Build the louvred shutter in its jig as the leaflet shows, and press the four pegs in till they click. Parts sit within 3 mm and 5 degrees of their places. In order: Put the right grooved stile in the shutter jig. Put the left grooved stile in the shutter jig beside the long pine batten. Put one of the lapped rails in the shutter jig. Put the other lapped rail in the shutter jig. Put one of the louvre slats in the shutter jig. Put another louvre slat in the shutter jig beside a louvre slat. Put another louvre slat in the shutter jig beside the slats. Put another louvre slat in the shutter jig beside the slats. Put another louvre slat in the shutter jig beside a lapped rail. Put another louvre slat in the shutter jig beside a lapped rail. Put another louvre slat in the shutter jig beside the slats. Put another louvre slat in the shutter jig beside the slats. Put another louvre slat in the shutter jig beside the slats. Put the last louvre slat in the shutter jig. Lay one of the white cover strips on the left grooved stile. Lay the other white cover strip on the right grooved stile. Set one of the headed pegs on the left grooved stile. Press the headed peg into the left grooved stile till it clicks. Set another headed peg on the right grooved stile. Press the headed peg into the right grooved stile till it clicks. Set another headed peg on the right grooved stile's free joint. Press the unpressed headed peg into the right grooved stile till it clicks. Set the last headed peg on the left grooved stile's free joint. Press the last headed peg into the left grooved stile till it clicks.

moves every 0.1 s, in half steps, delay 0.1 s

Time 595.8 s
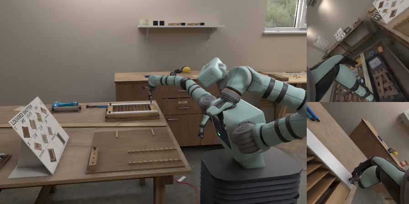C516 R496640748503600501487500599006t513529604i521546605m506550604e558593679 L550586452500600500589500546080t513510603i518411604m503410605e638570444

R502512499
hold
hold
R500502500t502515495i498494498m499493497
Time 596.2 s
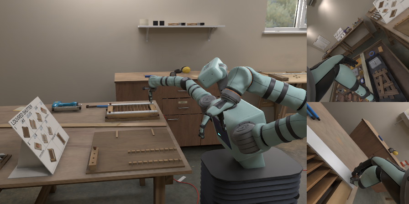C516 R496642747503600501487500599006t514529605i521546605m506550604e558593679 L550586452500600500589500546080t513510603i518411604m503410605e637570443

R502498499t501505498i499498499m500497499
R502490499499500502500t500499500i500501500m500501500
R504482501499500504500t500499500i500501500
R506476500499500504500t500498500i500502500m500501500
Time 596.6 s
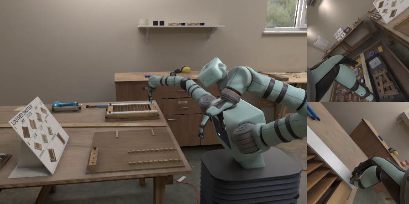C516 R496641748502600500487500599009t514528605i521547605m506551605e558593679 L550586452500600500589500546080t513510603i518411604m503410605e637570443

R506474498t500498500i500502500m500502500
R503482497
Ri500504500m500501500
Rt499500500i499503500m500499500
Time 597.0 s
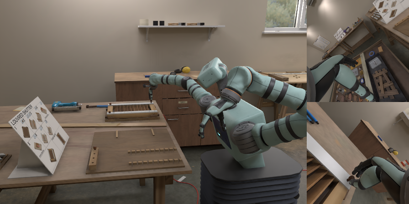C516 R496637748500600500487500599013t514526605i521549605m506553605e559592679 L550586452500600500589500546080t513510603i518411604m503410605e638570444

Rm500499501
Rt499504500i499497500m500499501
Rt500506500i500495500m500496500
Rt500506500i500495500m500495500
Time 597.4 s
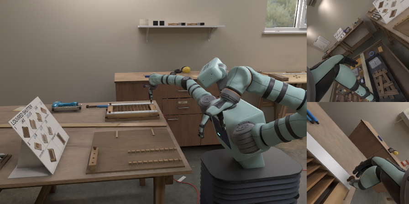C516 R496637748500600500487500599013t513526605i520552605m506553605e559592679 L550586452500600500589500546080t513510603i518411604m503410605e638570444

Rt500506500i500494500m500495500
Rt500506500i500494500m500495500
Rt500505500m500495500
Rt500502499i499498499m500499499
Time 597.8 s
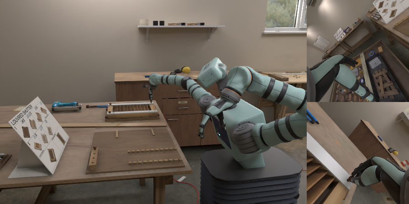C516 R496637748500600500487500599000t513533605i521545606m506547605e559592679 L550586452500600500589500546080t513510603i518411604m503410605e638570444

R502502499t500507497i499495498m500497498
R502506499t501514495i498493497m499494497
R501508498t502519493i497490497m499492497
R502514499t502512496i498494498m499495499
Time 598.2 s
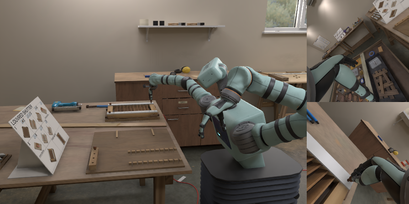C516 R496638748500600500487500599000t512537604i520542605m505543604e559592679 L550586452500600500589500546080t513510603i518411604m503410605e638570444

R500518500t501506498i499496499m500498500
R501520502
R499524502
R499526502
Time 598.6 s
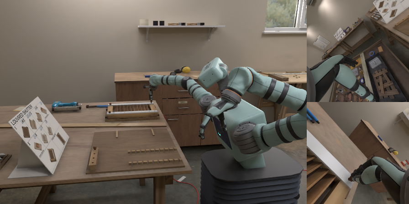C516 R497639747500600500487500599000t512537604i520541605m505542604e559593679 L550586451500600501589500546080t513510603i518411604m503410605e637570443

R501524502
R501522502
hold
hold
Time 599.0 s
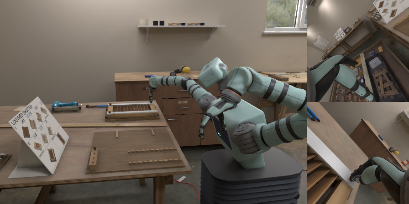C516 R496642747500600500487500599000t512537604i520541605m505542604e559593679 L550586451500600501589500546080t513510603i518411604m503410605e637570443

R501518504
hold
R501514504
R501502504t501501499i500501500m500503501
R501482502t500492500i500509501m500510502
R504456499t500485500i500514500m500515501
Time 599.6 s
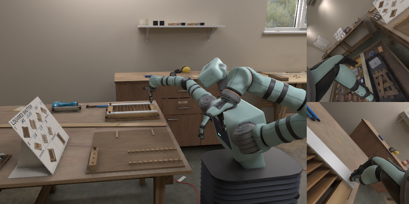C516 R496641747501600500487500599000t513536604i520542605m505543604e559593679 L550586452500600500589500546080t513510603i518411604m503410605e637570443

R505434488i500514500
R494440450501490502500m500507500
R480458412500482500500i500506499
R468478391500476500500
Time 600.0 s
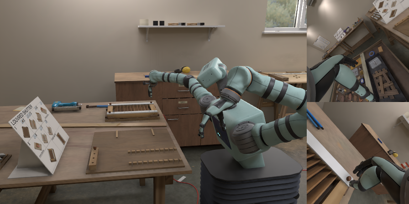C516 R495631743500600500484500599020t512523604i520554606m505556605e563590679 L550586452500600500589500546080t513510603i518411604m503410605e638570444

R460492380500472500500
R459498376498470499500
R459498374498470499500
R458498373498470501500
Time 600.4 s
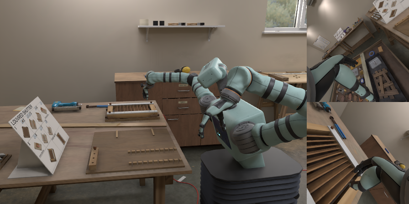C516 R486629714500600501462499592023t513522604i520557605m505557605e569587680 L550586452500600500589500546080t513510603i518411604m503410605e637570444

R458498373498472501500
R459498374498472499500
R457500375498470499500
R456500373498470501500
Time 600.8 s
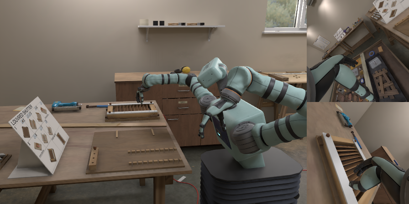C516 R478628690500600501445499584023t513522604i520557605m505557605e566587679 L550586452500600500589500546080t513510603i518411604m503410605e638570444

R458498373498470501500
R459496374498470499500e438508480
R459498376498470499500e434502473
R459496376498470501500e431504467
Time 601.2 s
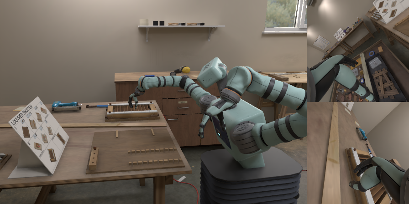C516 R466629659501600501425500567023t513522604i520557605m505557605e554589676 L550586452500600500589500546080t513510603i518411604m503410605e638570444

R459498376498472501500e427512462
R459498376498472501500
R459498376499470502500
R460496378499470502500
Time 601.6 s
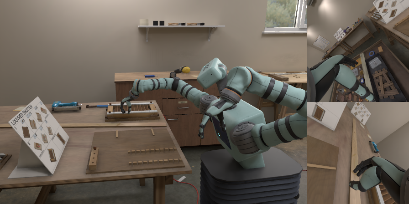C516 R457629632501600500413500549023t513522604i520557605m505557605e538591668 L550586452500600500589500546080t513510603i518411604m503410605e638570444

R460498378500472500500
R458496379500472500500
R457498377499470502500
R460498378499470502500
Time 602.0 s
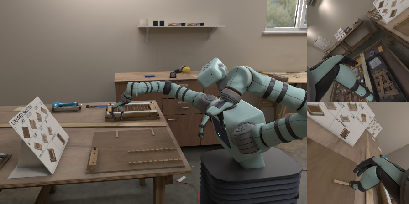C516 R447629604501600501404501528023t513522604i520557605m505557605e523593654 L550586452500600500589500546080t513510603i518411604m503410605e638570444

R460498378499472502500
R458498379499472502500
R459498381499470502500
R459502381499472502500
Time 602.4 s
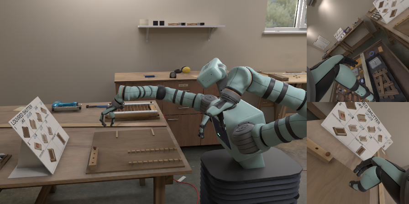C516 R438629577501600501400501506023t513522604i520557605m505557605e511596634 L550586452500600500589500546080t513510603i518411604m503410605e638570444

R459510389499474502500
R462532415499480502500
R466548445499488502500
R474548474
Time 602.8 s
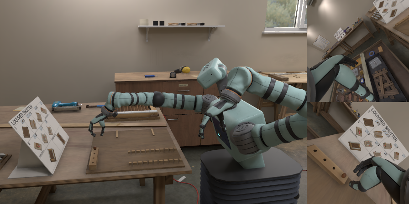C516 R429634554501600501401502489023t513522604i520557605m505557605e506600609 L550586451500600500589500546080t513510603i518411604m503410605e638570444

R484536494499498504500
R494518502
R501504504
hold
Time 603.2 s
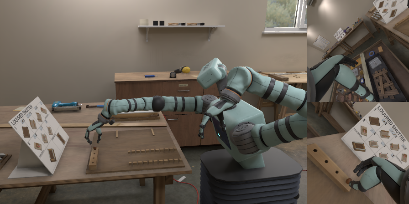C516 R425641552500600500401500487023t513522604i520557605m505557605e506605602 L550586452500600500589500546080t513510603i518411604m503410605e638571444

hold
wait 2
R502496506
R503498510
hold
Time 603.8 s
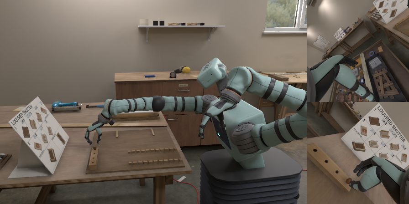C516 R425641552500600500401500487023t513522604i520557605m505557605e506605602 L550586451500600501589500546080t513510603i518411604m503410605e638571444

hold
hold
R505510503e501502496
R505524503e499508498
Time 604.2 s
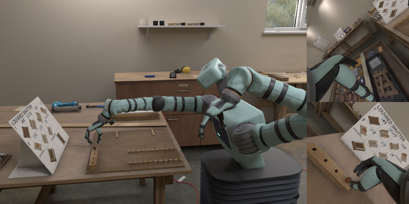C516 R425641553500600500401500487023t513522604i520557605m505557605e506605603 L550586451500600501589500546080t513510603i518411604m503410605e638571444

R503530503
R503530503
R503514503
hold
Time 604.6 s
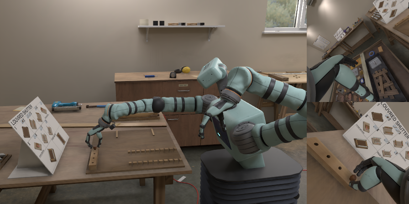C516 R425648553500600500401500487023t513522604i520557605m505557605e506607604 L550586452500600501589500546080t513510603i518411604m503410605e638570444

hold
hold
R502498501
Rt500505500i500496500m500496500
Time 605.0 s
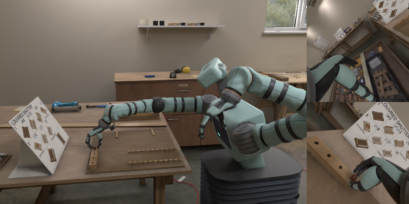C516 R425648553500600500401500487023t513522604i520557605m505557605e506607604 L550586451500600501589500546080t513510603i518411604m503410605e638570444

hold
Rt500505500i500496500m500495500
Rt500504500i500496500m500495500
Rt500504500i500496500m500495500
